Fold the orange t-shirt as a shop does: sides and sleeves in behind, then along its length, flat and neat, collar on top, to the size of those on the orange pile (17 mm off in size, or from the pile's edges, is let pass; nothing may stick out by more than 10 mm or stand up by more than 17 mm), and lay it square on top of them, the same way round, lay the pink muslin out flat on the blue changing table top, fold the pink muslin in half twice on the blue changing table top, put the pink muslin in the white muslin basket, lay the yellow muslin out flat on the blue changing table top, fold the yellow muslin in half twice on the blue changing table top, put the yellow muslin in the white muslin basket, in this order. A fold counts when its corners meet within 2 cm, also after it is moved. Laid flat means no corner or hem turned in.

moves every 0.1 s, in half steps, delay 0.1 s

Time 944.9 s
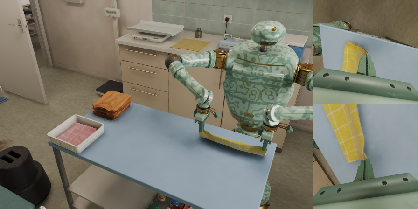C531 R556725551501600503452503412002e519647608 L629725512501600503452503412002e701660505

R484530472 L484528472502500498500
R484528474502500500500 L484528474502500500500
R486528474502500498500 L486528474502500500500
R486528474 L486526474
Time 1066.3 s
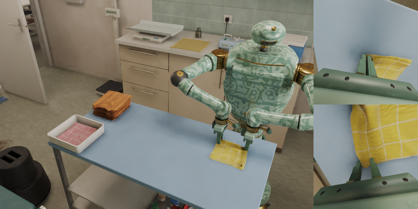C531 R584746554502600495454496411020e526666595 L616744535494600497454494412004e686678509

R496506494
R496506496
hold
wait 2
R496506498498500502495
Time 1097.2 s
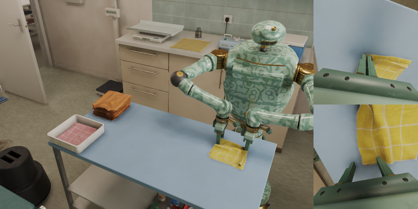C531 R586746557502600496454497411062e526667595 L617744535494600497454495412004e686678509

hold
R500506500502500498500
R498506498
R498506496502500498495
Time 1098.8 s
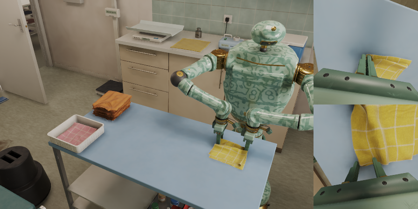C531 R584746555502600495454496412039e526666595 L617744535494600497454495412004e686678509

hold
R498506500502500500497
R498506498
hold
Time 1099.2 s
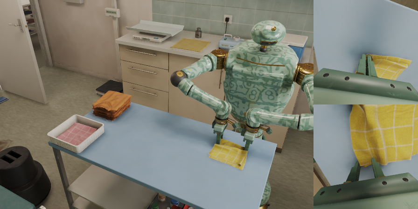C531 R584746554501600495454496412033e526666595 L617744535494600497454495412004e686678509

hold
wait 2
R498508498500500500497
hold
R498506498500498500495
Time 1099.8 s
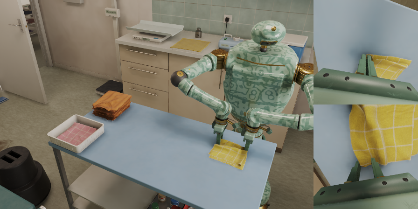C531 R584746554501600495454496412030e527666595 L617744535494600497454495412004e686678509

R498506498
R498508498502500500497
R498508496
R498506498500500500497
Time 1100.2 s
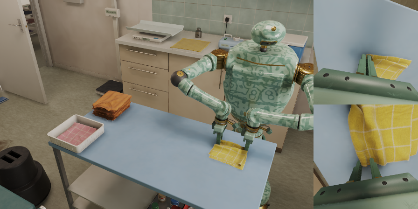C531 R584746553501600495454496411024e527666595 L617744535494600497454495412004e686678509

R498506498
L502504502
R498508498
hold
hold
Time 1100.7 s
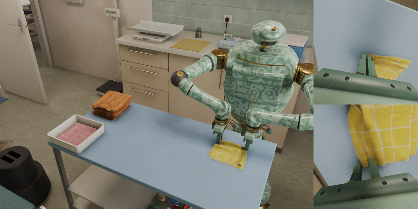C531 R583746553501600494454495411021e527666595 L617744535494600497454495412004e686678509

R500500500
R500500500502502498500
hold
R500498502502500500500
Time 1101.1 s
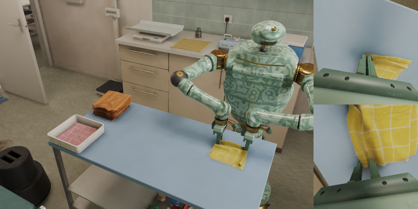C531 R583746553502600495453496412021e526666595 L617744535494600497454495412004e686678509

hold
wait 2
R500498502
R502498504498500500495
R502498504
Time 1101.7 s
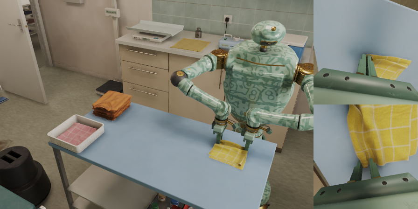C531 R583745553502600495454497411021e526666595 L617744535494600497454495412004e686678509

R502500504500500500496
R502500504
R504500506500500500496
hold
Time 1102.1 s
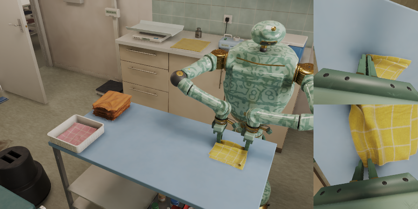C531 R584745554502600495454496411013e526666595 L617744535494600497454495412004e686678509

R502500504500500500494
R502500504500500500494
R502500504500500500495
R500500502500500500495
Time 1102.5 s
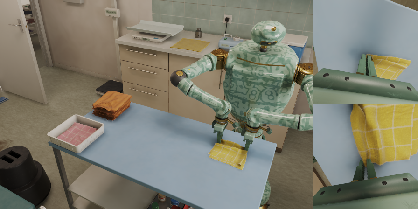C531 R584745554502600495454496411009e526666595 L617744535494600497454495412004e686678509

hold
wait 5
R500494502502502500500 L502498504502504498509
R500488502502504500500 L504492504502506498490
R500482502502506500500 L502484502504506498500
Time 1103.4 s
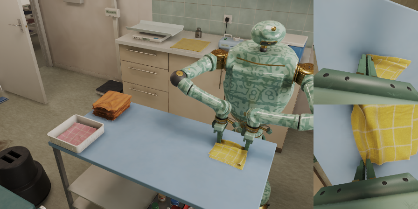C531 R584745555502600495453496412006e526666596 L617744535494600498453495412004e686678509

R502478502502506500500 L502478502504506496500
R502474500504504498500 L502474502504504496500
R500472498506502496500 L500472502506502496500
R498470498506500496500 L500470500508500496500
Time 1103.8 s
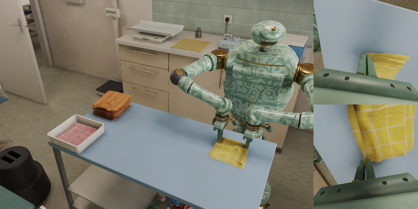C531 R584740555502600497450498413006e526663596 L617740535496600500449498414003e685676508

R498470496506498496500 L500470498508500496500
R496470494506498496500 L500470498506498496500
R496470494506498498500 L498470496504498498500
R496472494504498498500 L496472496504498498500
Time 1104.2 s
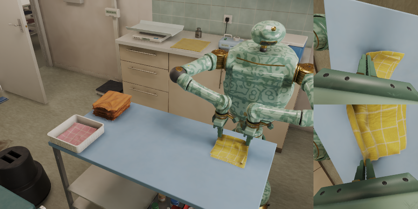C531 R584734554505600501450504413006e525660596 L617734535499600506450504414003e685672507

R496474494 L496474494
R494476492502500500500 L496476492
R496478492502500500500 L496478494
R496482492 L496482494502500500500
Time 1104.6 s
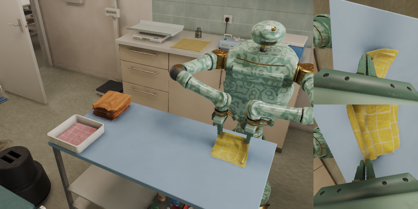C531 R582729552506600504451506413006e525657596 L616728534500600507451506413003e684669507

R496486494 L496484494
R498492496
hold
L500500500
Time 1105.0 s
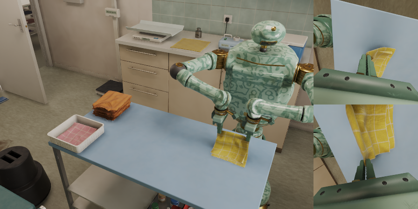C531 R582726551506600504451507413006e525655596 L615725532500600508451507413003e684667507

hold
R500498500500500500509 L500498500
R498492498 L498490498
R496484494498498500492 L498484494498498500500
R494478490498498500497 L496478490
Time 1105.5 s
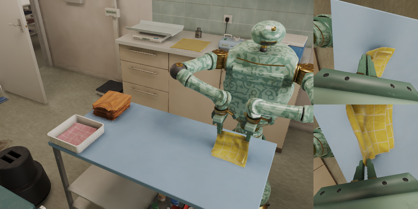C531 R582725550506600504451507413009e525654596 L615724532500600508451507413003e684667507

R492476488498500500495 L494476488
R492474486 L492474488498500502500
R490474486498498500500 L492474486498498502500
R492472484 L492470484498498502500
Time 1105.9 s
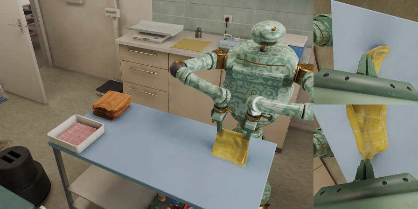C531 R580720548506600503452506413003e525652596 L613720529500600507451506413003e683664506

R490470482498498502500 L492468482496498502500
R488470480496498504500 L490470482494498502500
R488468478492498504500 L490468480494498502500
R486468476490500504500 L488468478492498504500
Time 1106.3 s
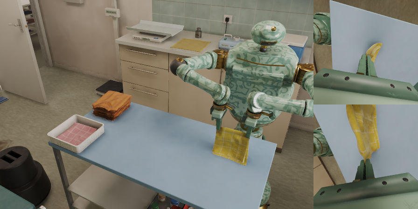C531 R578714544505600501453503412003e526648596 L612713526498600504453503412003e683659506

R486468474490500504500 L486466476490498504500
R486468472490498506500 L486466474490498506500
R484466470490498506500 L484466472490500506500
R484468470490498506500 L486468472490500506500
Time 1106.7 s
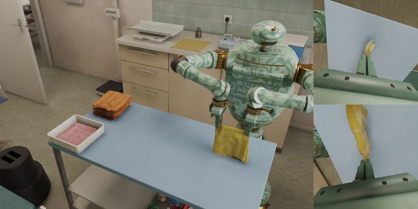C531 R575707538502600494454496411003e526644596 L609706520495600498454496411003e682654506

R482468470490498506500 L484466470488498506500
R482468468488498506500 L482466468488498506500
R482466466488498506500 L482466468490498504500
R482468466490500506500 L482468466490498504500
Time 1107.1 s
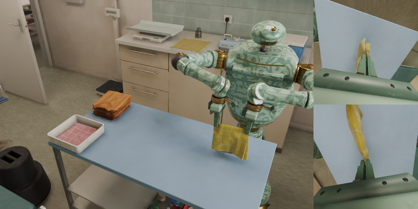C531 R571701531498599487455487411003e527640596 L605700514491599490455487412003e681650507

R482470466490500506500 L482470464488500506500
R480474464488498504500 L482474466488500506500
R480476462488498504500 L480476466490498506500
R480480464490500506500 L480482464490498506500
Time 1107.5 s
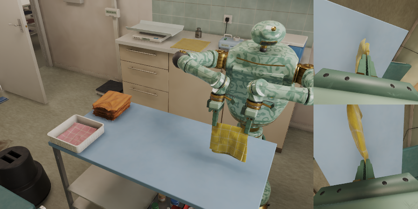C531 R566694522495597478457478412003e529637595 L601693505487597482457478413003e679645508

R480484464492500506500 L480484464490500504500
R480486464492500504500 L482486464492500504500
R480486464492500504500 L480486464492500504500
R482486466492500504500 L482486466492500504500
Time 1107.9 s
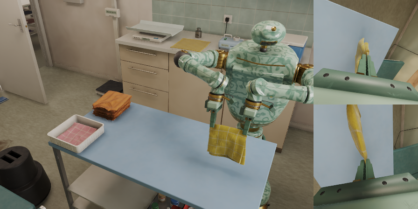C531 R562691515492596473458472414003e531636593 L597690498485596476458472414003e677644508

R482488466492500504500 L482486466492500504500
R482488466492500504500 L482490468492500504500
R482490468492500504500 L484492470494500504500
R484492470492500504500 L484494470494500504500
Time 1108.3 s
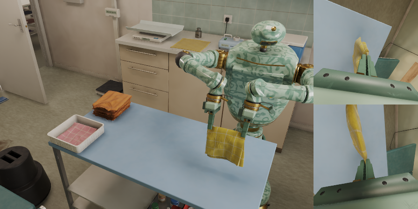C531 R559689508489594469458467415003e533636591 L593688491482594471458466415003e674643509

R486494472494500502500 L484494472494500504500
R486496474494500502500 L486496474494500502500
R486496476494500502500 L488496476494500502500
R488496480494500504500 L490496478494500502500
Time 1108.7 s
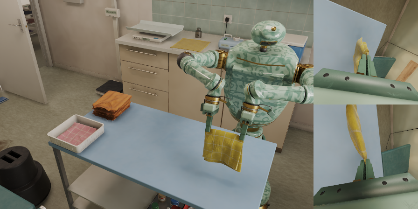C531 R555688501488593465459463417003e534637588 L589687484480593468459462417003e672644510

R490496482 L490496482496500502500
R494498490 L494498490
R498500496498500500500 L498498498498500502500
hold
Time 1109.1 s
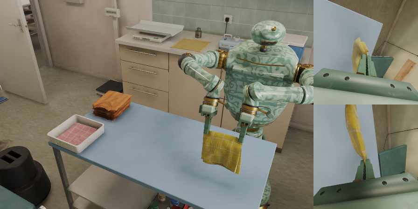C531 R553687498486592462460460418003e536637587 L587686480479592466459460418003e670644511

hold
hold
R500498502
hold
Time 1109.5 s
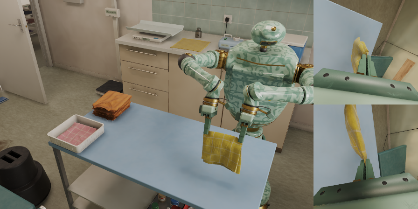C531 R553687497486591462460459418003e536638587 L587686480479591465460459418003e670644510

R500496504
hold
hold
hold
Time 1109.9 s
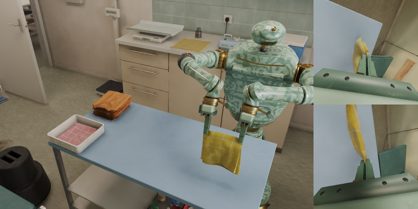C531 R553687498486591462460459418003e535637587 L587686480479591465460459418003e670644510

hold
hold
hold
hold
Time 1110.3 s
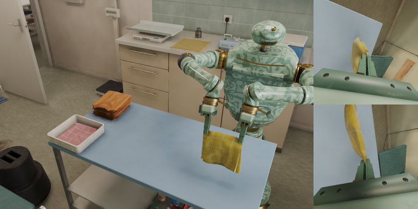C531 R553687498486591462460460418003e535637587 L587686480479591465460459418003e670644510

hold
hold
hold
hold
